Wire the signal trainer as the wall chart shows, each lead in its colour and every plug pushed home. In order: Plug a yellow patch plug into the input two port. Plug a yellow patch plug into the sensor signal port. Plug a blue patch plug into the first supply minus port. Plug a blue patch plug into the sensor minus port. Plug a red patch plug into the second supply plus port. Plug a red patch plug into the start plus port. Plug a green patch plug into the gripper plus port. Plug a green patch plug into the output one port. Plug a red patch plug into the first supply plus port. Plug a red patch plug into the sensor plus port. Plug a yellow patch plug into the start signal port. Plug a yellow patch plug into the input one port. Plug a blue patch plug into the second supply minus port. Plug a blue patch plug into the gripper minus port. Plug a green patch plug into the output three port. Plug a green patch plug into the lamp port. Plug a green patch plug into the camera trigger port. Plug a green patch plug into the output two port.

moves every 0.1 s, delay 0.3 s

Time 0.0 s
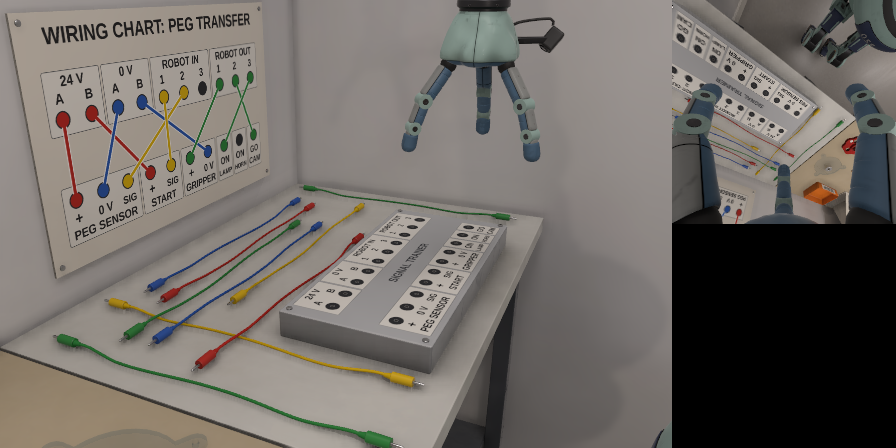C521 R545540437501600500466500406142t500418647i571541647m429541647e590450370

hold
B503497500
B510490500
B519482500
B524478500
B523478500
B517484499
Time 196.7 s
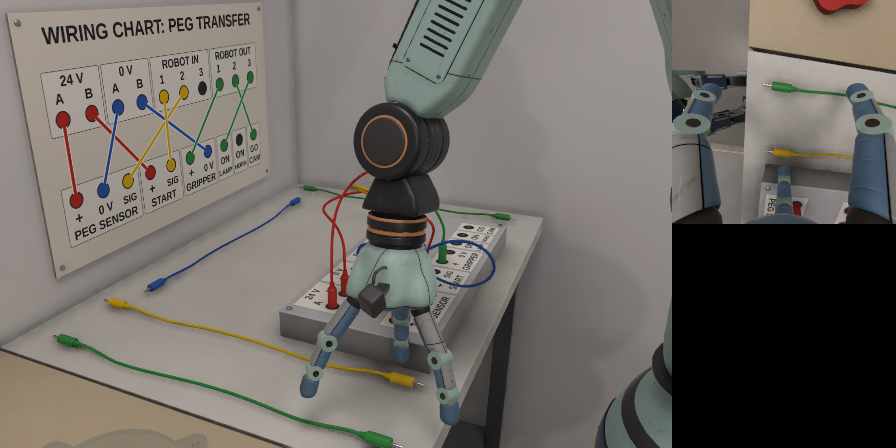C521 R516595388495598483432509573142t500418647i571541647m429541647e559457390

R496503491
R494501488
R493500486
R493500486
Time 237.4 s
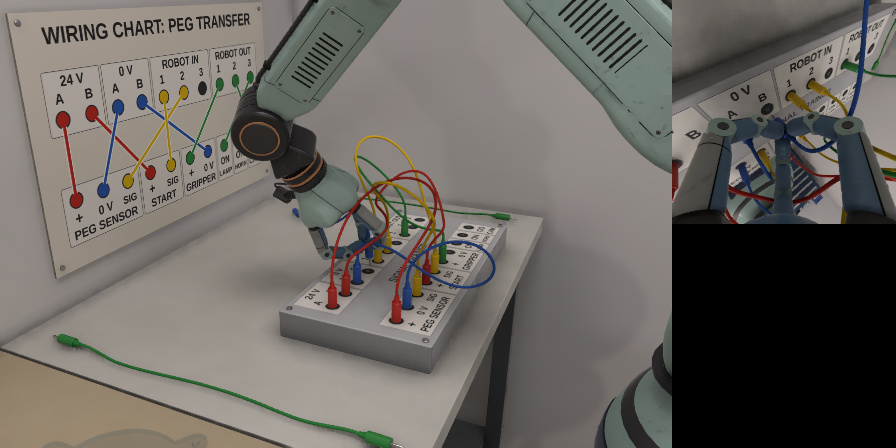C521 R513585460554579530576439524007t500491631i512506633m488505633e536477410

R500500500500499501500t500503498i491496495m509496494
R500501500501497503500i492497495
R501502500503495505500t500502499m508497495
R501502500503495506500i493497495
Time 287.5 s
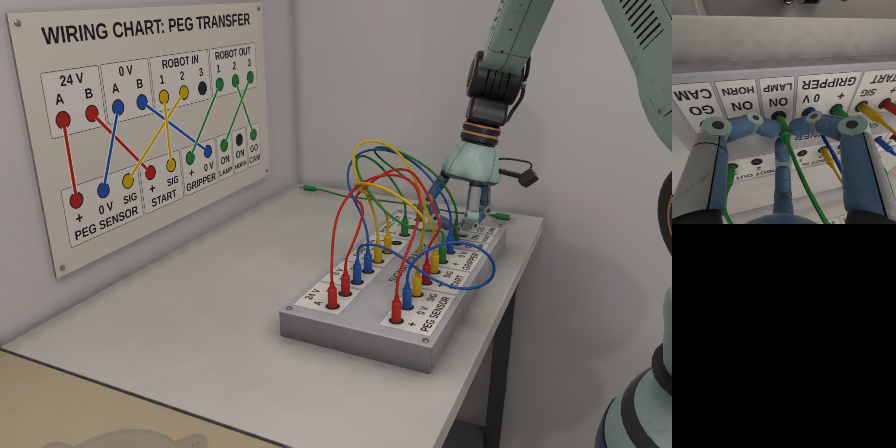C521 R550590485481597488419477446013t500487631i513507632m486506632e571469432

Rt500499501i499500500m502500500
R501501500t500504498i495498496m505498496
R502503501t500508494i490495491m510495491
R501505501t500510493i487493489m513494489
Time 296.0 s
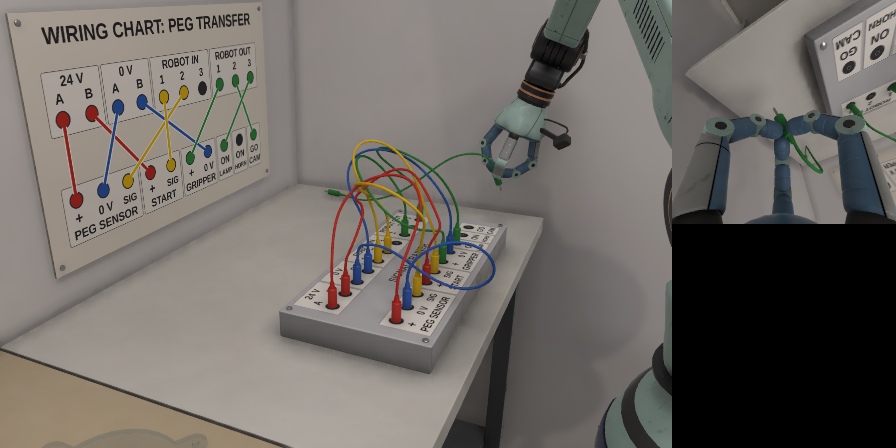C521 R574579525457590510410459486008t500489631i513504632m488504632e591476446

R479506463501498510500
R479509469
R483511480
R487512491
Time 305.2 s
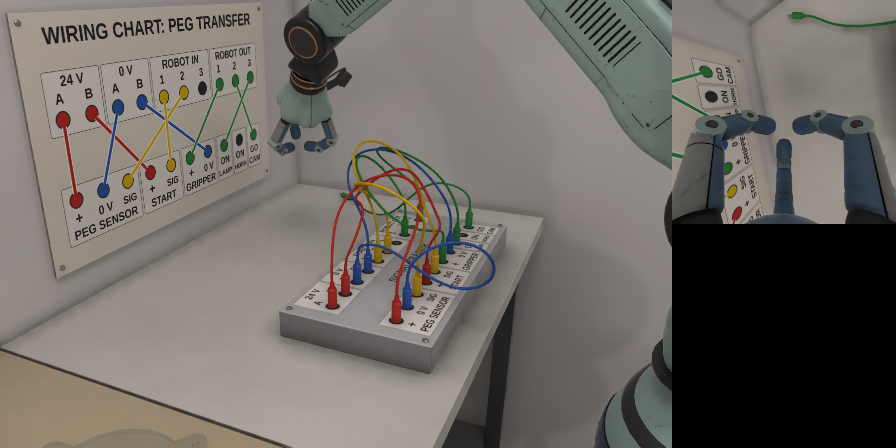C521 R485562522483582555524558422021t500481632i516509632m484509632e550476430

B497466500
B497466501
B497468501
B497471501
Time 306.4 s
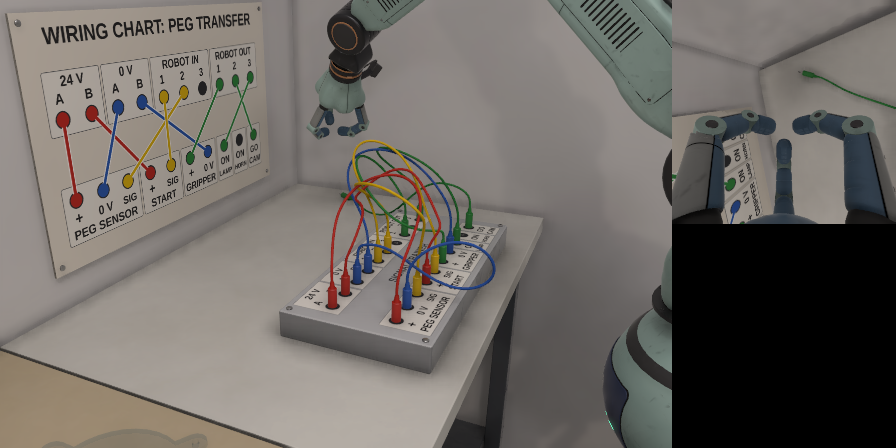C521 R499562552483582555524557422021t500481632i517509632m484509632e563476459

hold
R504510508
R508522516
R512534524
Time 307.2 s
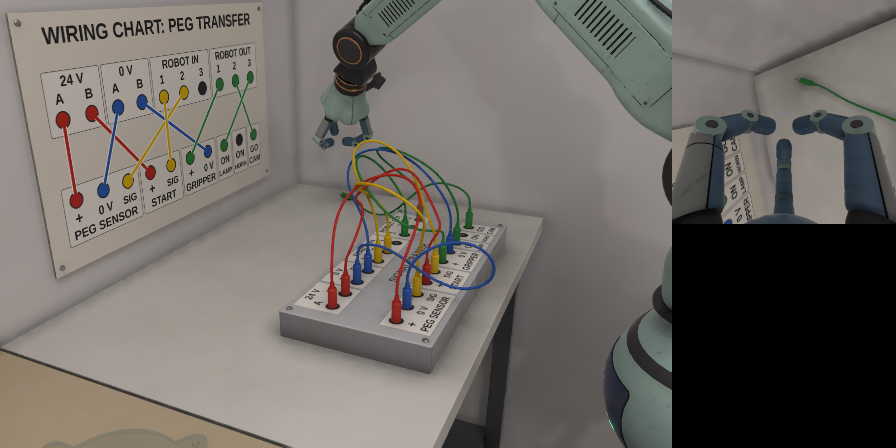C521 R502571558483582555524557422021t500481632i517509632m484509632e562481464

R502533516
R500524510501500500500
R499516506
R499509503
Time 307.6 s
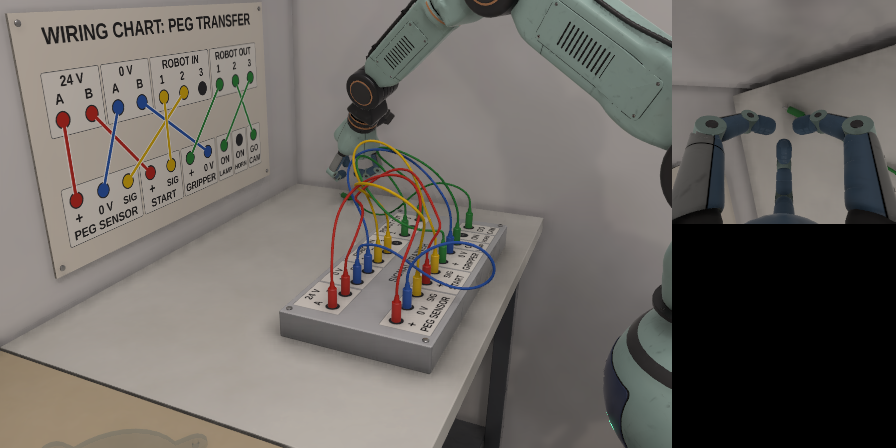C521 R507591570483582554525557421021t500481632i517509632m484509632e560494476

R500504501
hold
hold
hold
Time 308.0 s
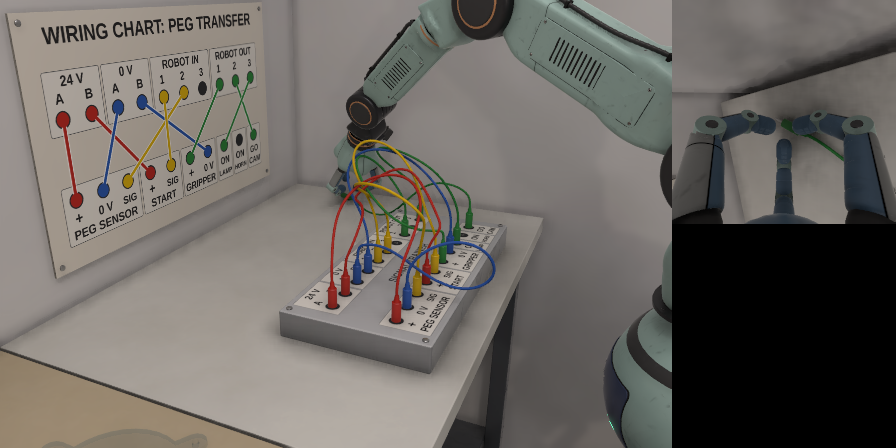C521 R507599574483582554525557422021t500481632i517509632m484509632e559501479

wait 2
R499505499
R499509499500501500500
R499510500
R499509500
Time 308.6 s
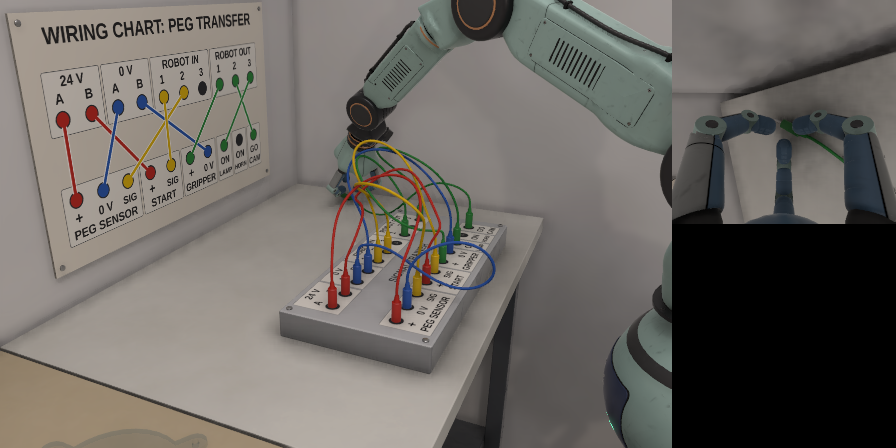C521 R507600573483582555525557422021t500481632i517509632m484509632e558501480

R500508500
R500506500
R500505500
Rm499501501
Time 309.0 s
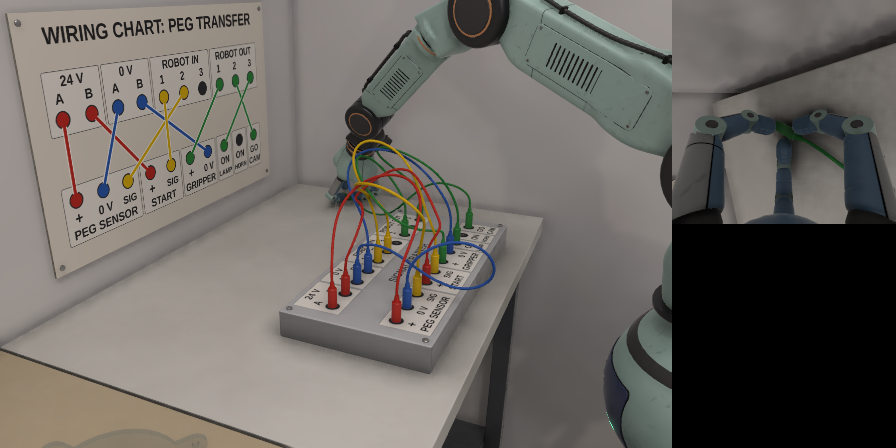C521 R506603573483582555524557422021t500481632i517509632m484509632e558503480

Rt500505500i496499501m503499501
hold
Rt500505500m504499501
Rt500504500i495499500m505499500
Rt500499500i495499500m505499500
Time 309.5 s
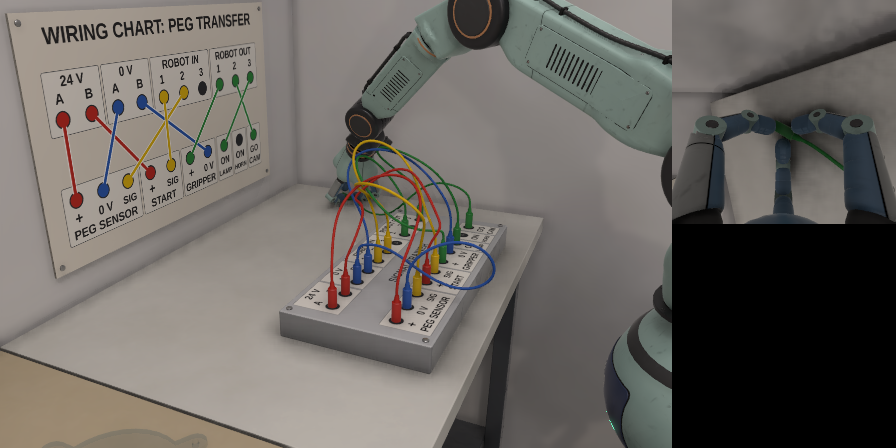C521 R506604573483582555524557422018t500484633i516507632m485507632e557504480

Rt500502499i496499498m503499498
Rt500502498i496499497m504499497
Rt500503498m505499496
R501501501i496500497
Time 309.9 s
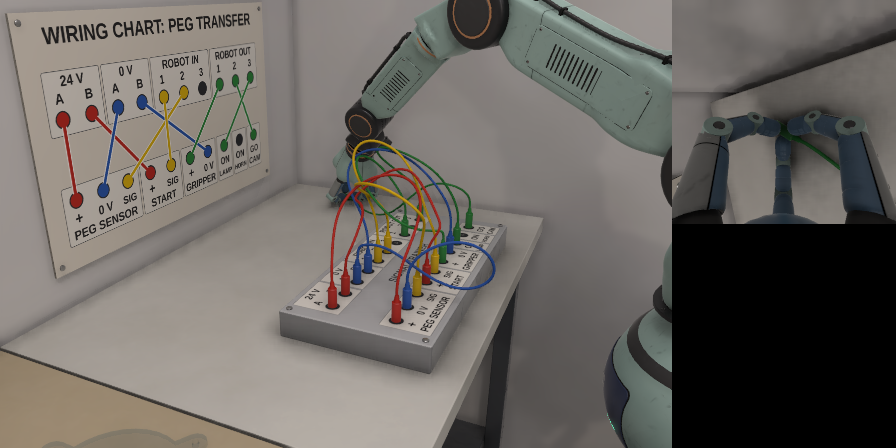C521 R506604573483582555524557422011t500486632i512505633m487505633e557504480

R501497501i495500497m506498496
R501490499t500502499i494499496m507498495
R501483495
R502479493i493498496m508497494
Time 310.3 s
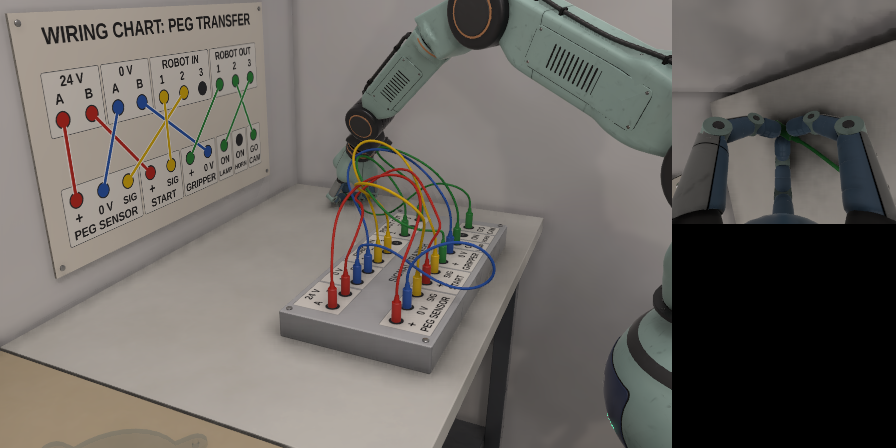C521 R506604573483582555524557422010t500488631i512505632m487505632e557503480

R502477494t500502499i492498495m509497493
R501481496i491497495m510496493
R501491498t500503499i491497494m511496492
Ri490497494
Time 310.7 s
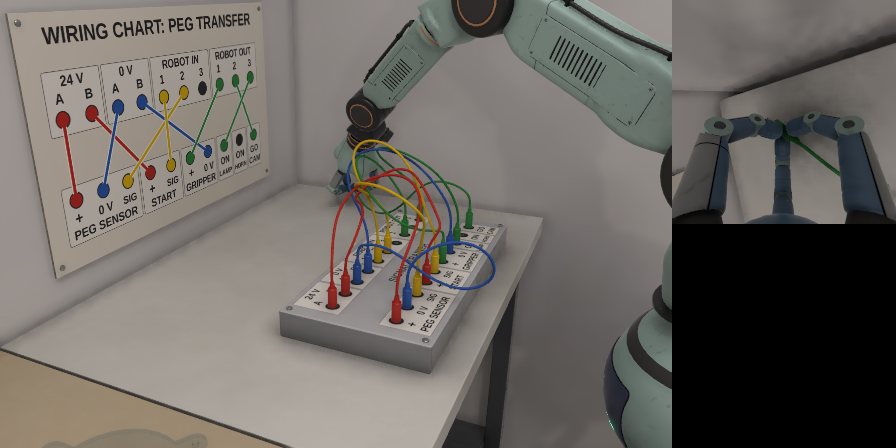C521 R507598572483582555524557422009t500489630i512505632m487505632e559498478

R500501500t500502500
Ri490497493m512496491
hold
hold
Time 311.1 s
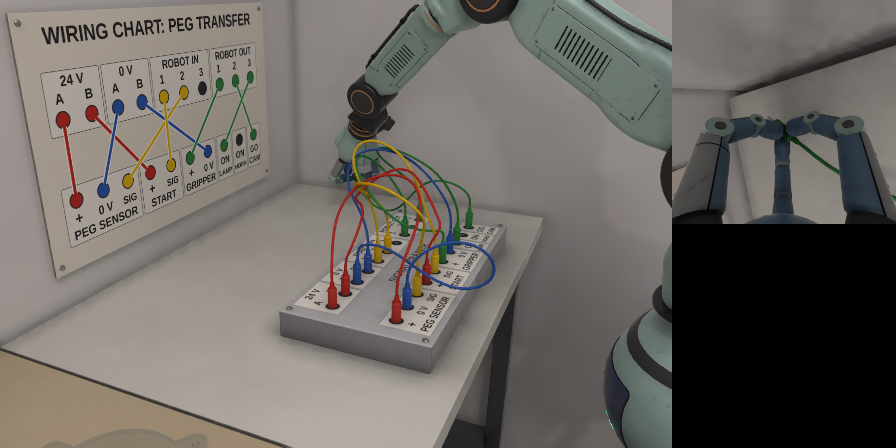C521 R507592570483582555524557422008t500490630i512505632m487505632e560495476

R501491494497500499500t500501500i490498494m511497492
R503481488493501498500
R504469481487502496500i491499494m510497492
R505462475479502494500t500500501m510497493
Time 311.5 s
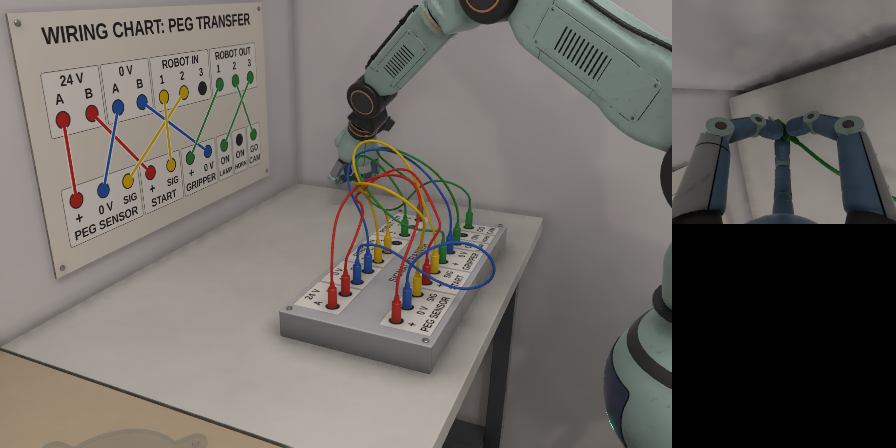C521 R507592570483582554524557421008t500490630i512505632m487505632e560494476

R504457469474502493500
R504458465472502493500i491499495m510498493
R502467458472503492500
R500480451471503492500
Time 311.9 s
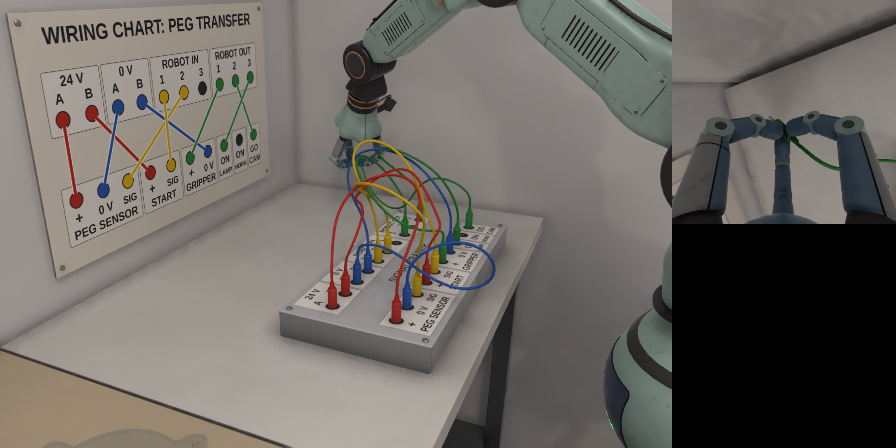C521 R509581562489592538525540412008t500490630i512505632m487505632e562489473

R497498448471502492500t500500501
R496511448471502492500
R498522452472503492500
R501528457473503492500
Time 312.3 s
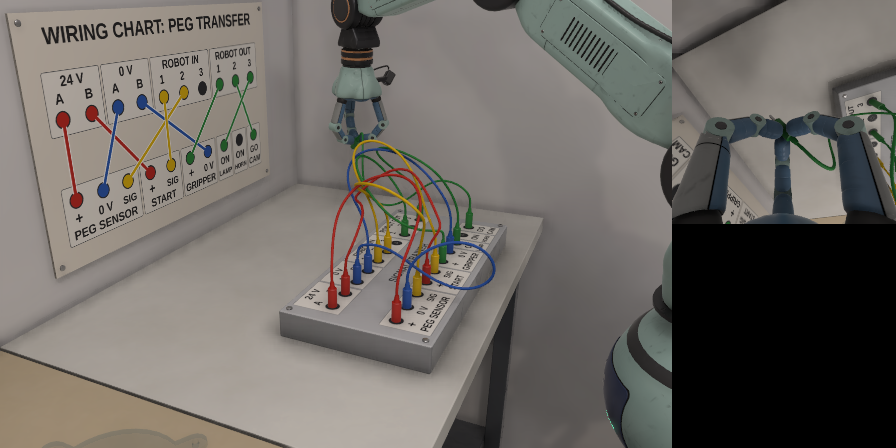C521 R511566540502600494523494403008t500490631i512505632m487505632e560494476

R509531468475503493500i491500495
R517530479479502494500
R523523485481502495500
R526516486484502495500t500499500
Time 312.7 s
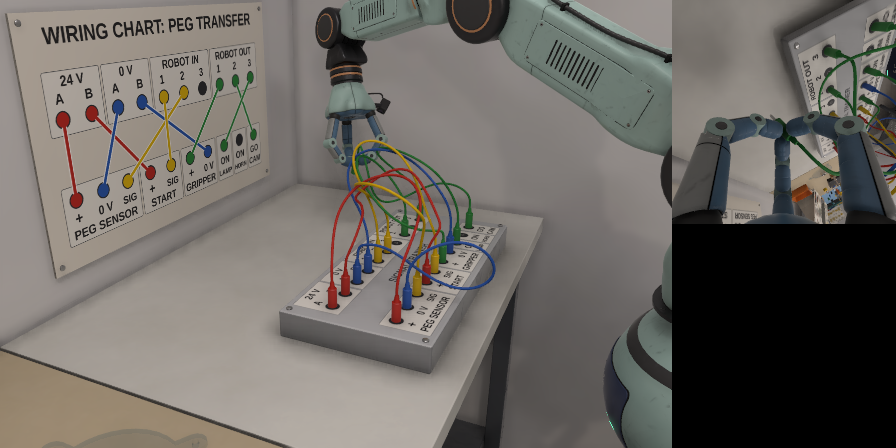C521 R510574521512591460517458411009t500489631i512505632m487505632e556503479

R527509487490501497500m510499493
R528505486495500499500
R526503487i492498495m511499493
R524502489t500504497i492496495m509498495
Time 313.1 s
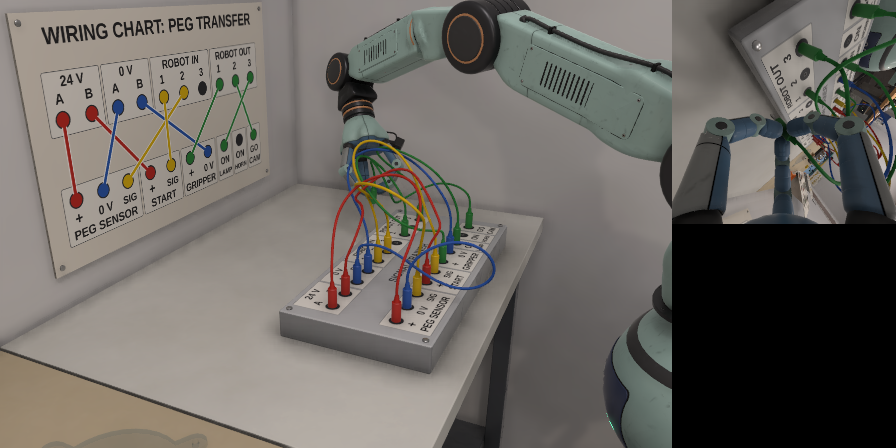C521 R519584512517575436509434426009t500489631i512505632m487505632e557512485

R519501492
R513500494t500504498
R507500497
R503500499500500499500
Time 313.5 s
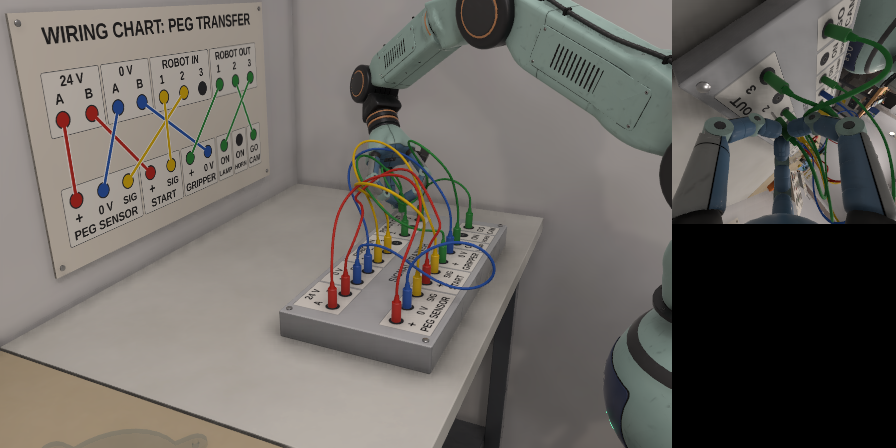C521 R532585506517572432509431429008t500489630i512506632m487504632e562501482

hold
hold
hold
Rm510498495
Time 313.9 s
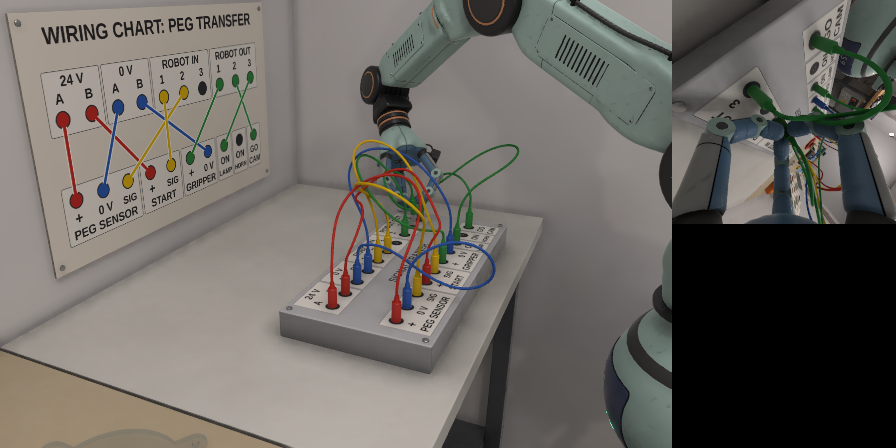C521 R535585505518572432508431429007t500491629i512506632m487504632e563499482

Ri491496495
hold
Rt500502499
Ri491495494m510498494
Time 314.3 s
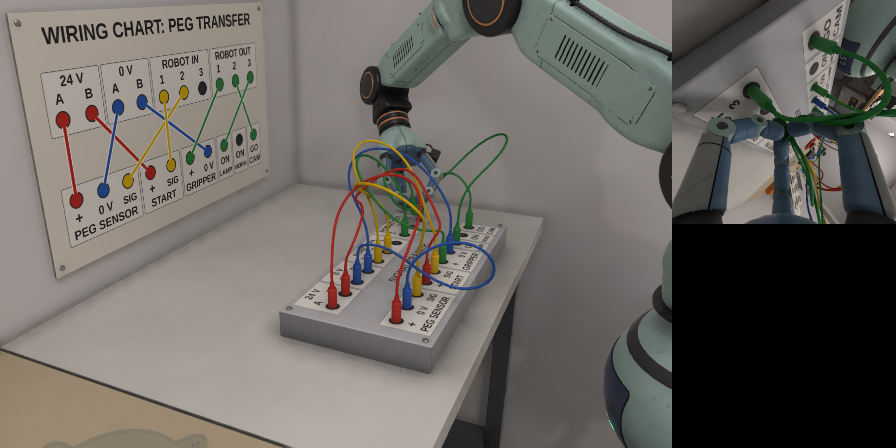C521 R535585505518572433508431429007t500491630i512506632m487504632e563499482

R500500500500501501500
R501501500502504503500t500502500
R501501500504507505500
R501501499504508506500
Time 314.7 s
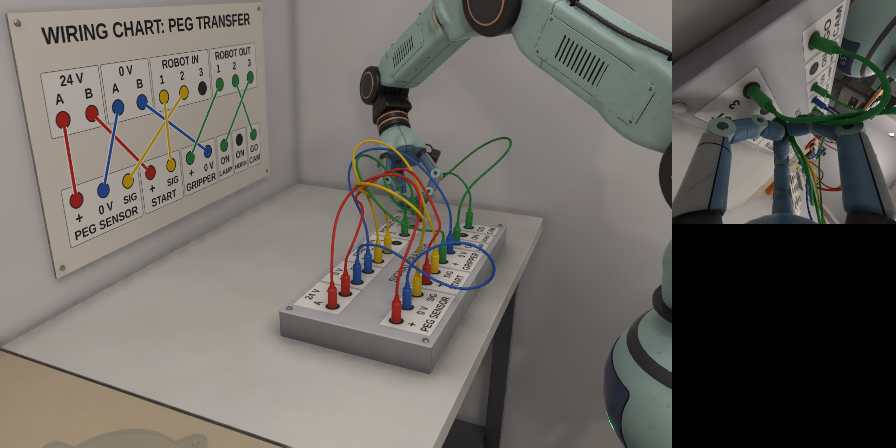C521 R535585505518572432508431429007t500492629i512506633m488503633e563499482

R501501499504508507500i490495494
R501501500504508507500t500502499
R501501500504508506500
R501501500503505504500
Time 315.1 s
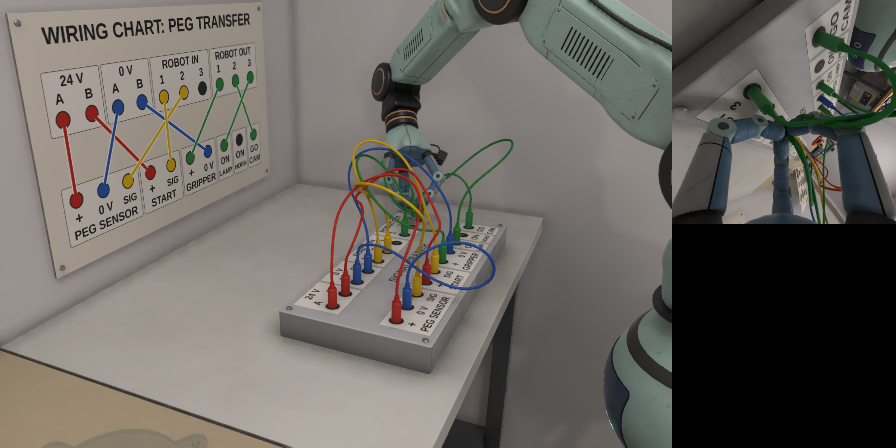C521 R535586505505576435506435425006t500492630i512506633m488503633e567493480

hold
Ri491496494
Rm510498495
Rt500502500
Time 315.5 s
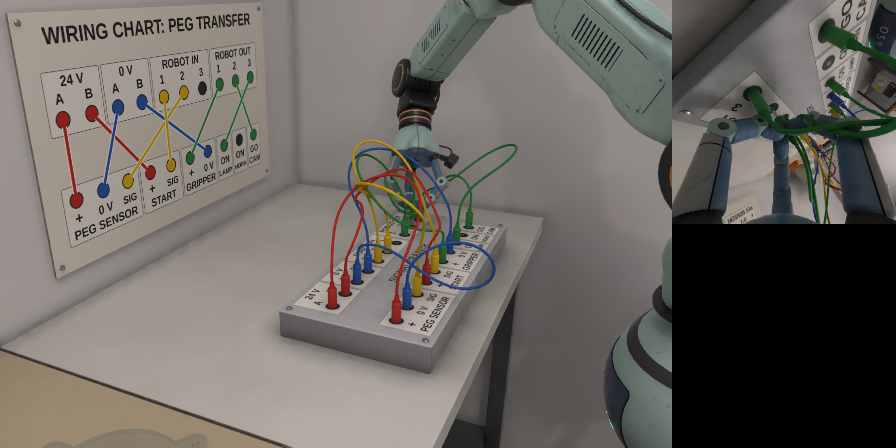C521 R535587505494579439504439421006t500492630i512505633m488503633e570489479

hold
hold
Rt500501500i492496495m509499495
Ri493497496m507500496
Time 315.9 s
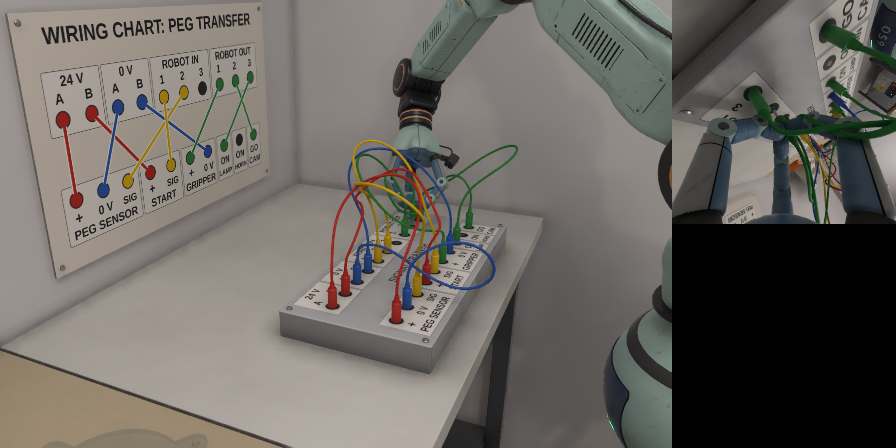C521 R535587505494579439504439421006t500492630i512506633m488503633e570489479

R499500500t500500501i494498497m506500497
R499501500t500499501m506501497
R499502499i495498497m505501497
R500503499t500499501m505501498
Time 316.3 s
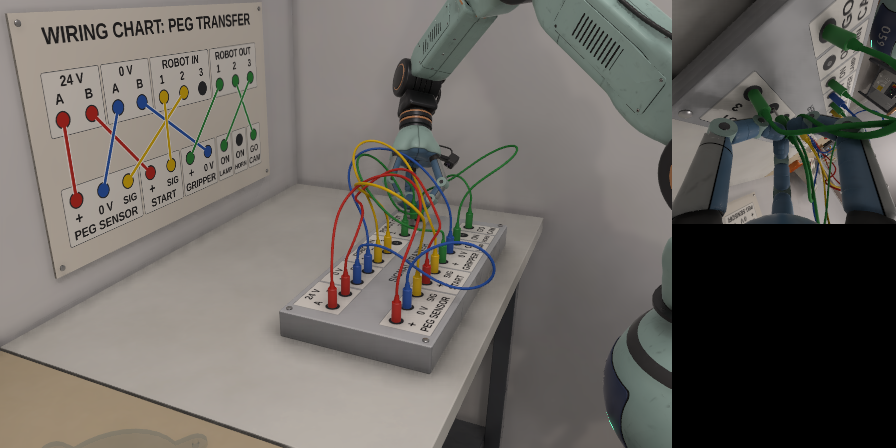C521 R535587505494579439504439421006t500493630i512506634m488503633e570489479

R500503500t500499501i496499498m504501498
R500503501
R500502500t500499501
hold
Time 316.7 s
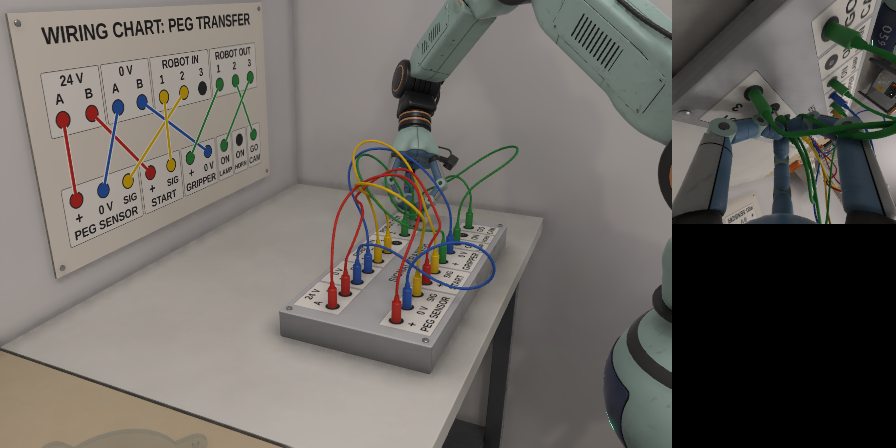C521 R535588504494579439504439421007t500492631i512506634m488503634e569489479

Rt500498501i497499499m504502499
Ri497499498
Ri496499497m505502498
Rm505502498
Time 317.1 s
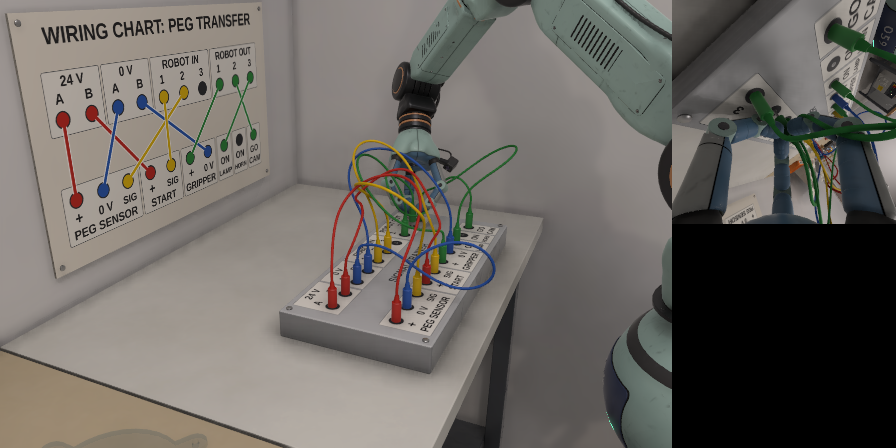C521 R535588504494579439504439421007t500491632i512506634m488504634e569489479

Ri495499497m506502498
Ri494498497m506502497
Rm507502497
Ri493498496
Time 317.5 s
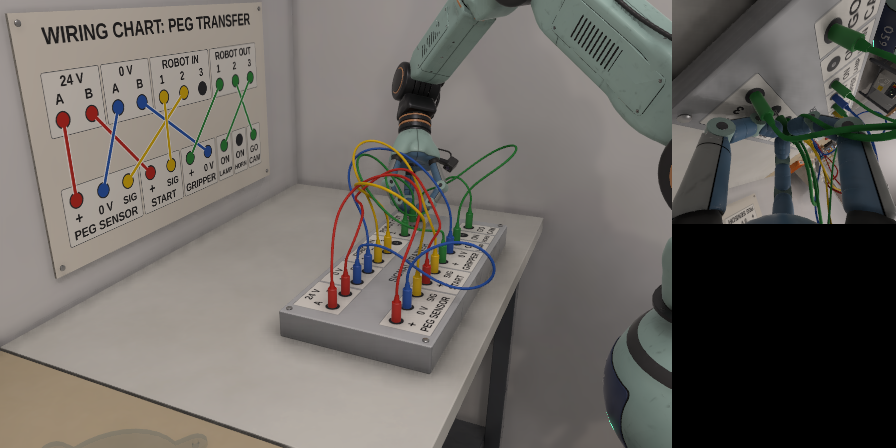C521 R535588504494579439504439421009t500489633i512506634m488505634e569489479

Ri492498496
R501500500i492497495m508501496
Ri491497495
hold
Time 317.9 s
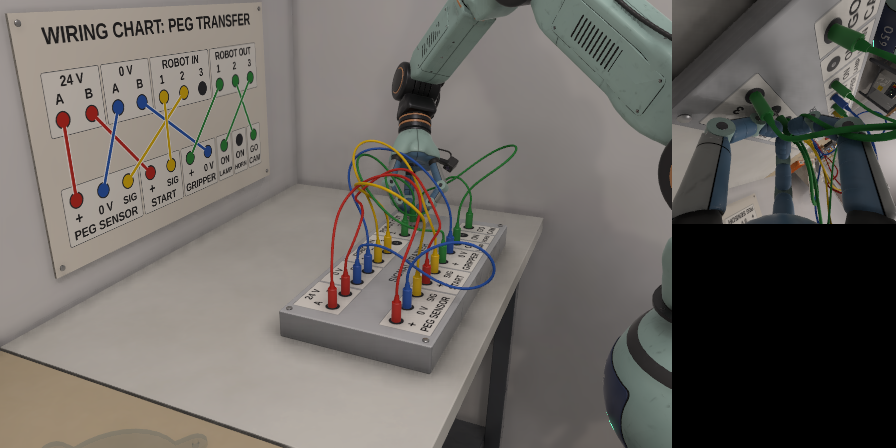C521 R535588504494579439504439421009t500489633i512506634m488505634e569489479

Ri490497494m509501495
Ri489497494
Rm510501495
R500501500i488496493m510501494
R500503501m511501494
R500504502i487496492
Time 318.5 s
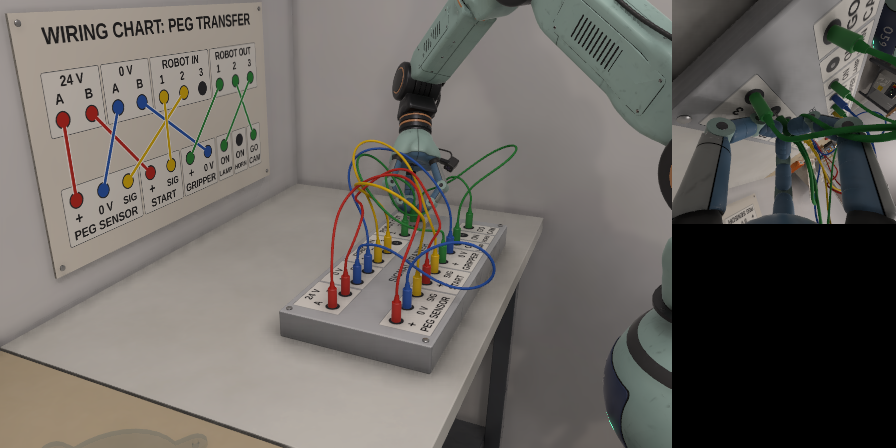C521 R535588504494579439504439421009t500489633i512506634m488506634e569489479

R500504502m512500493
R500504501i487495491
Rm513500493
Ri486494491m513500492
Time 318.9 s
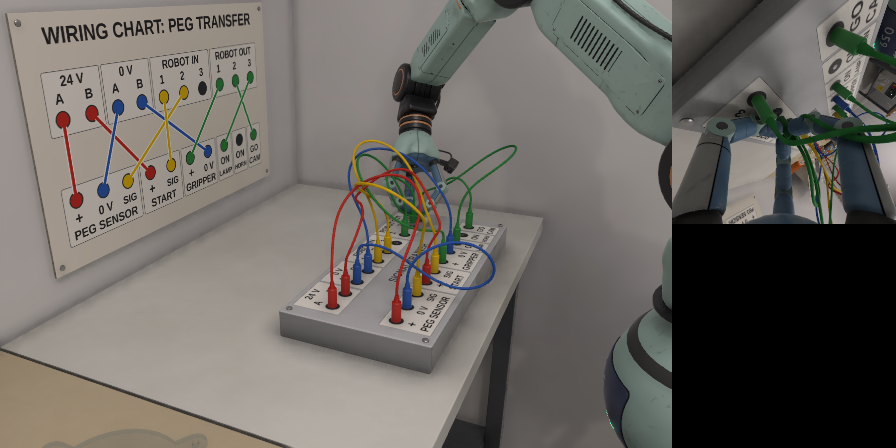C521 R535589505494579439504439421009t500489633i512507634m488506634e569490480

Ri486494490m514499492
Ri485494490
Ri485494489m515499491
Rt500497500i487495489m513500491
R499500499504499500500t500495500i489496490m511502492
R499500498510497499500t500496500i489496489m510502491
R500499497514495499500i490497490
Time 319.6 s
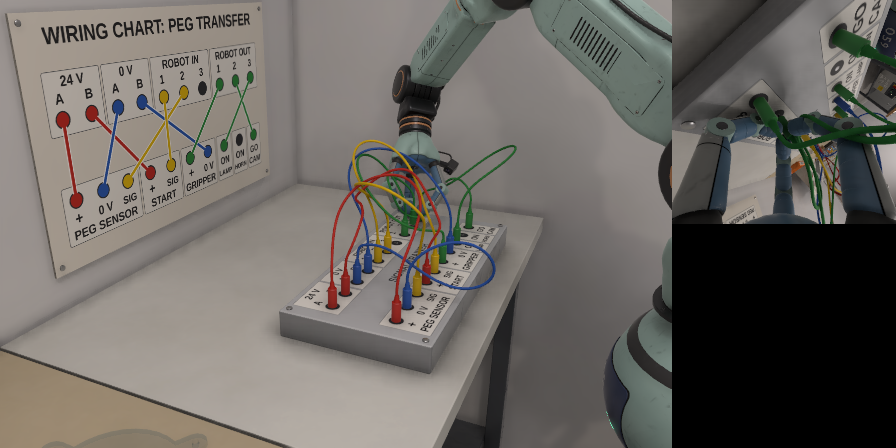C521 R535590505494579439504439421009t500489633i512507634m488506634e569491480

R500499498515495499500m510502493
R499498498515496498500
R500498498515496498500
R500498497515495499500i490497493m509502495
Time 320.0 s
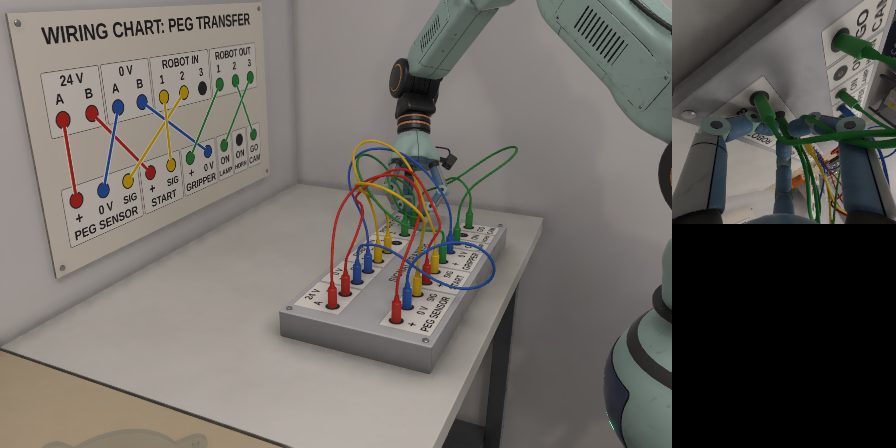C521 R535590504498587451508451413012t500485633i512507631m488507631e569485475

R500498497514495499500
R500499497510497499500i491498494m509503496
Ri491499495m508503497
hold
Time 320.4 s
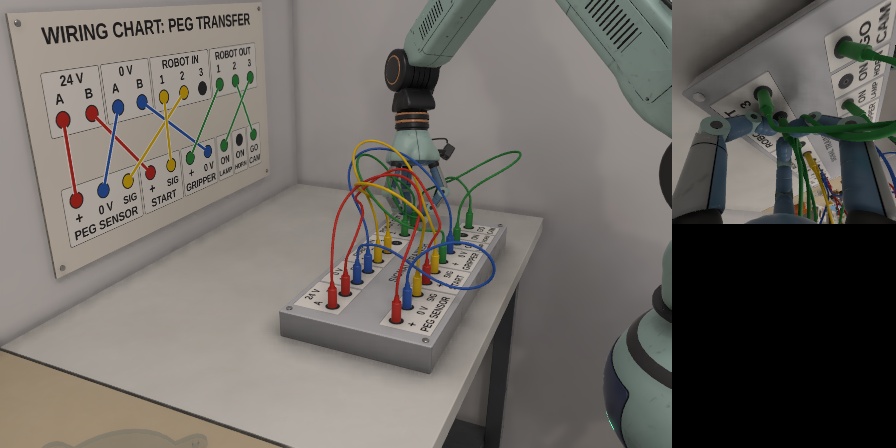C521 R535590504502597474514474404012t500485633i512506631m488507630e569475463

Rt500503500i494501497m504502499
Rt500503499i496500499m502499500
Rt500508495i491497495m507494495
Rt500512491i484493489m514490489
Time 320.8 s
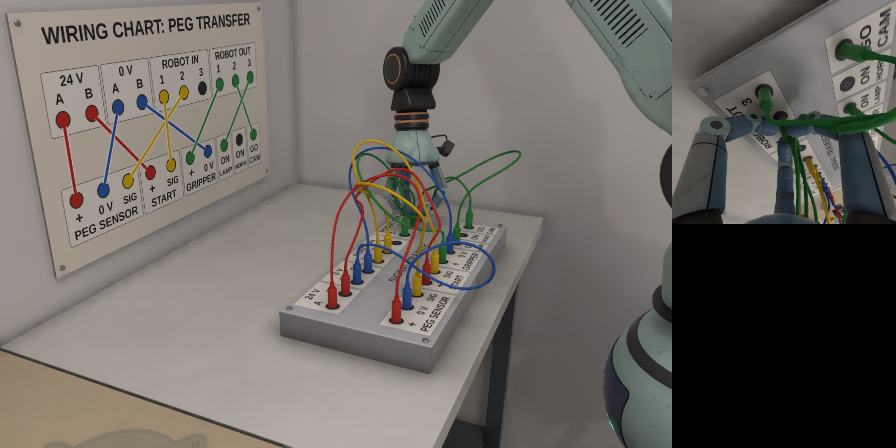C521 R535590504503597478515478404012t500485633i512505630m489508630e569474462

R500500500t500513490i481491485m518489485
hold
Rt500513491m519490486
R500501500i481491485
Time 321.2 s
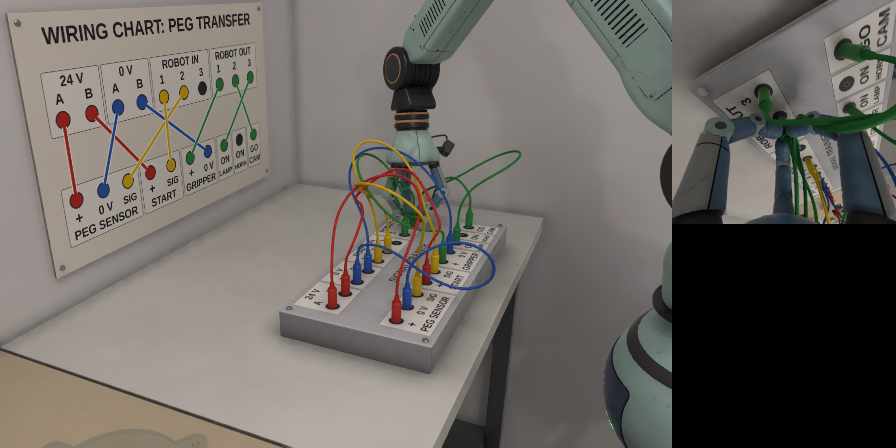C521 R535590504503597478515477404008t500489631i512504630m488506630e569474462

R500503501
R500505501t500512491i482492486m518491486
R500507500t500511492i482492487m517491487
R499508500i483492488m517491488
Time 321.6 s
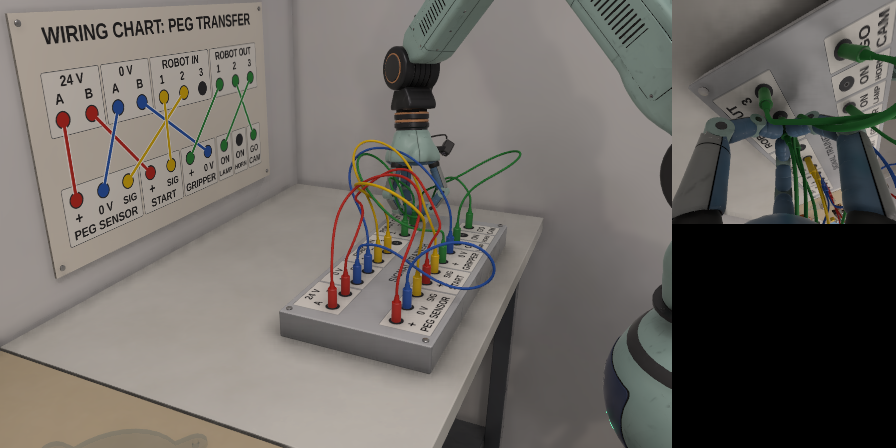C521 R535590504503597478515478404007t500490631i512505631m488506631e569474462

R500509500t500510493i484492488m516492488
R500509499m516492489
R500508499i484493489
R500508499
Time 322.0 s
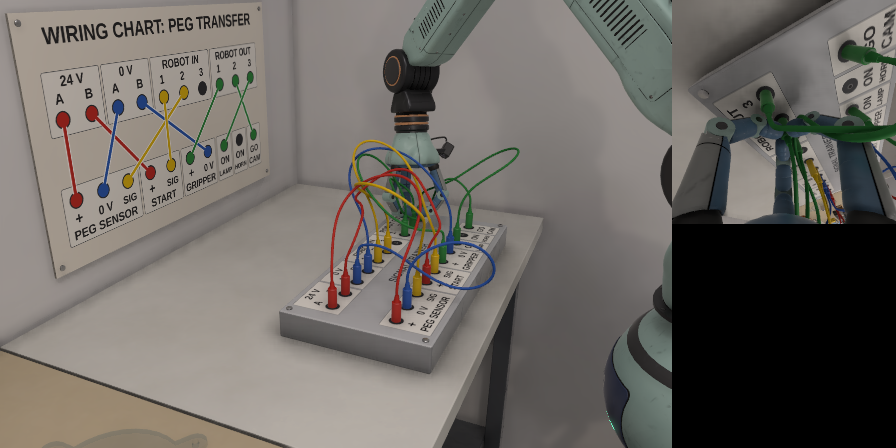C521 R535591504503597478515478404007t500490631i512505631m488506631e569474463

R500508499
hold
Ri483492488m516491488
hold
R500505499
R500501499m517491488
R500499499t500507495i486494490m514493490
R500499499t500498499i496499496m504498496
R500491499t500490502i505505500m495504500
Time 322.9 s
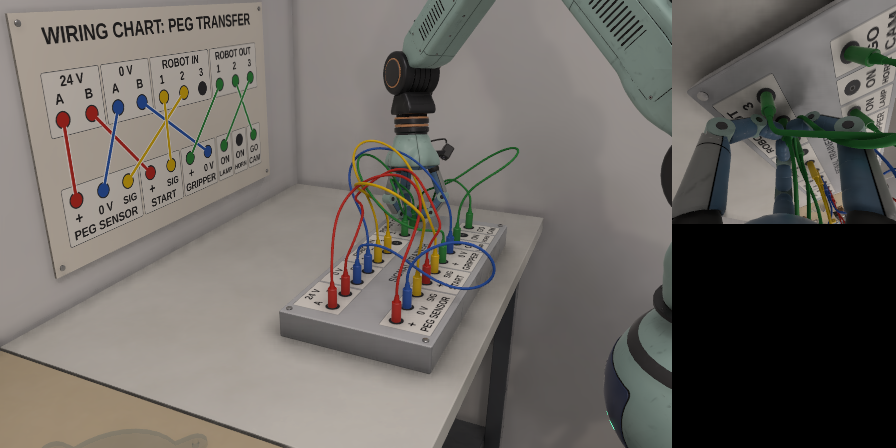C521 R535592504503597478515478404007t500491630i511505631m488506631e569475463

R500481499t500493502i503504501m497503501
R500467500t500485502i513510502m487509502
R500455500t500489502i511507505m489507505
R500445500t500488500i511507501m489507501
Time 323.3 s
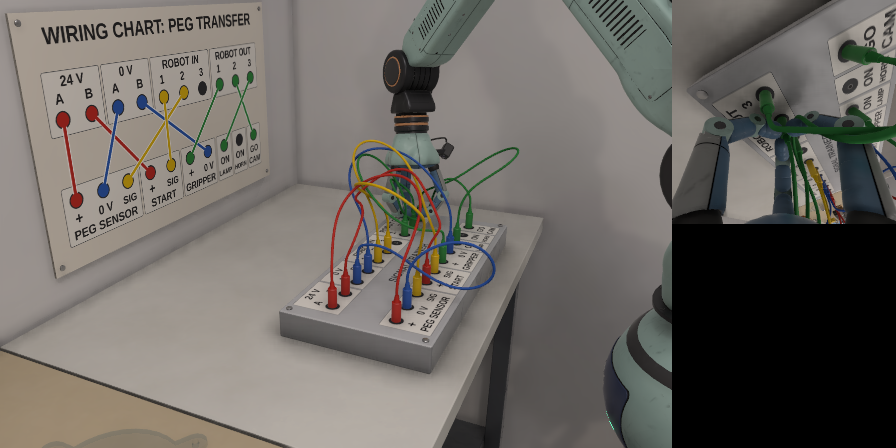C521 R535590504503597478515477404009t500487631i512505631m488505630e569474462

R500439500t500494503i508504506m491506507
R500435500502499500500t500494501i508504503m490506503
R500435499504499501500t500494505i508504507m492505507
R500438499506499501500t500490509i512507509m489506509
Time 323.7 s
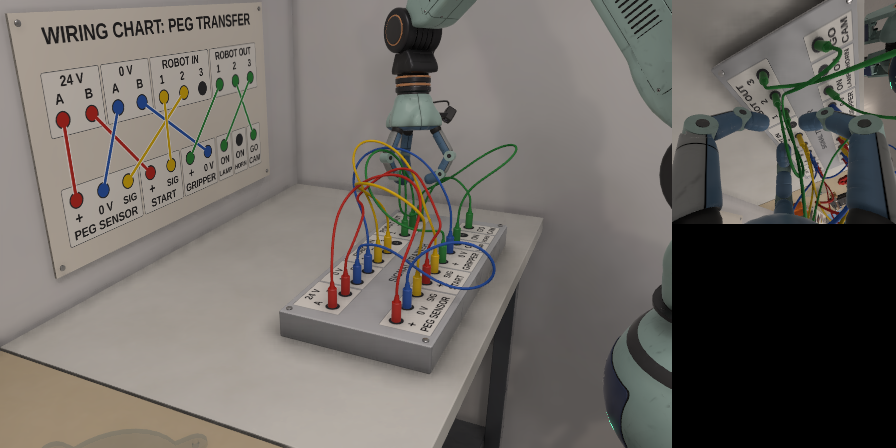C521 R535572504503598478515478404039t500472633i524514634m476514634e574467455

R500444499509500500500t500477511i519511508m482510508
R500463499507501500500t500476508i518510505m483509505
R500487499503500500500m489506501
hold
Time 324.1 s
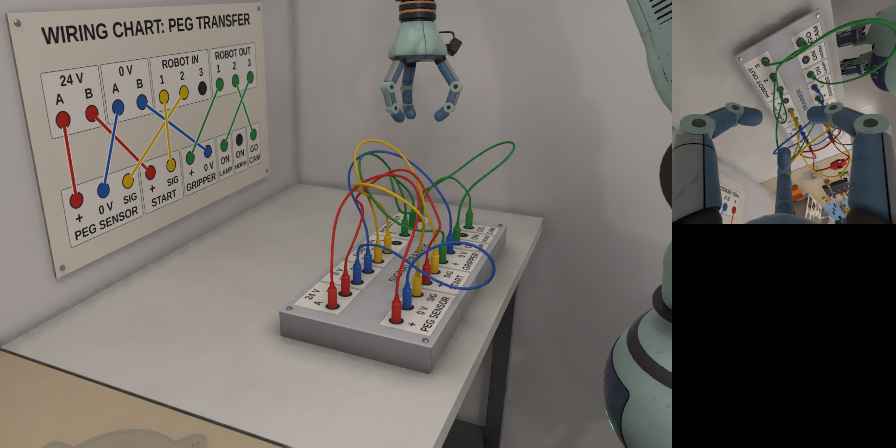C521 R535543504501599484516484403061t500464639i534520642m465521642e581459445

R499501501500500500500
hold
hold
hold
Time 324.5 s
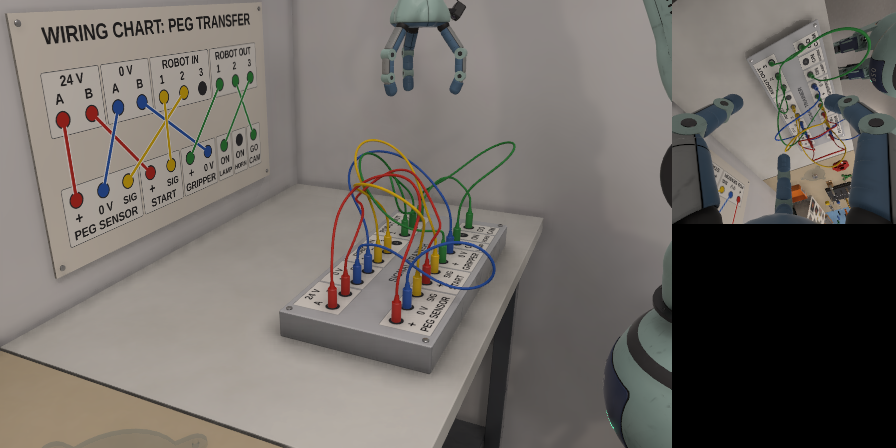C521 R535534504501600492516491402103t500440647i552529647m449529647e584457440

hold
hold
hold
hold
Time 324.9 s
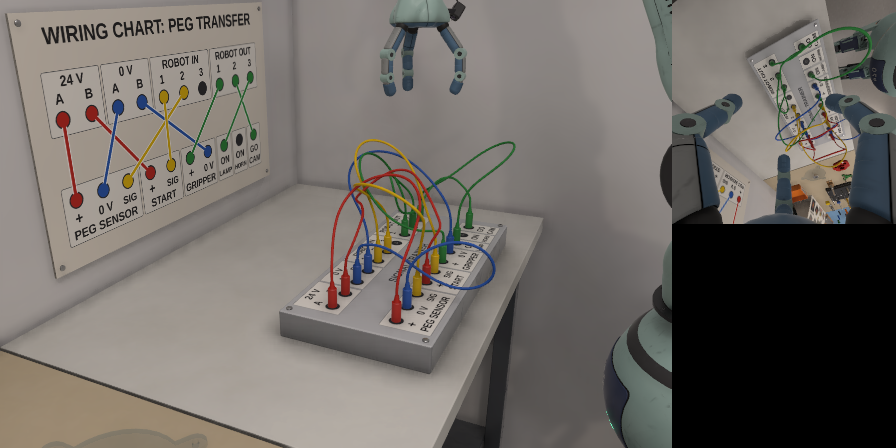C521 R535534504501600492515492402103t500440647i552530647m449530647e584457440

hold
hold
hold
hold
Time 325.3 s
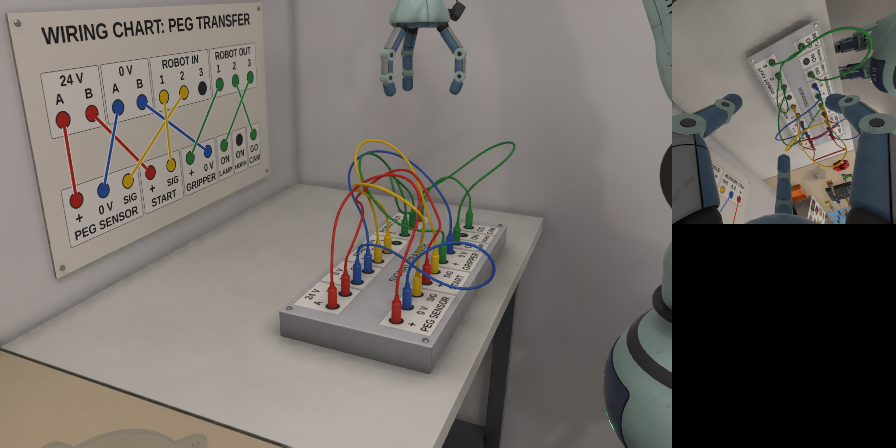C521 R535534504501600492515491402103t500440647i552530647m449530647e584457440

done
